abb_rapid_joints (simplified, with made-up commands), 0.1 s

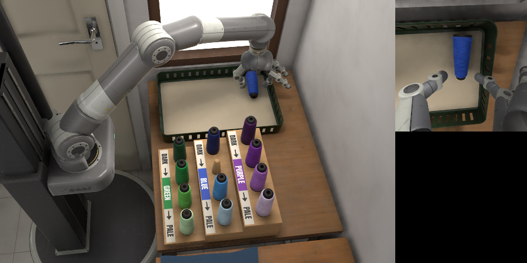R joints -22 45 1 66 -24 78 8, 703 270 72, 5 1 -100, 99 -10 5, 62, tips 0 -43 176, 30 125 157, 0 42 178, -30 125 157. Torso joints 580. Base. Camera 360 -745 1243, 7 57 -82, 99 -11 1
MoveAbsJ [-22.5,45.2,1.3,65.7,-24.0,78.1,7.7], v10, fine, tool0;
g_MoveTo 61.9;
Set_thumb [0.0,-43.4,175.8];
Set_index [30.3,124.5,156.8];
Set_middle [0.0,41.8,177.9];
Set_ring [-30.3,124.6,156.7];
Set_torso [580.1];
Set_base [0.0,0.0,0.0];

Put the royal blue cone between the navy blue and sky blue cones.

MoveAbsJ [-23.0,47.7,0.9,63.9,-25.0,79.1,7.3], v150, fine, tool0;
g_MoveTo 52.3;
Set_thumb [0.0,-38.8,175.8];
Set_index [30.3,124.1,157.2];
Set_middle [0.0,37.4,177.9];
Set_ring [-30.3,124.7,156.6];
Set_base [0.1,0.0,0.0];
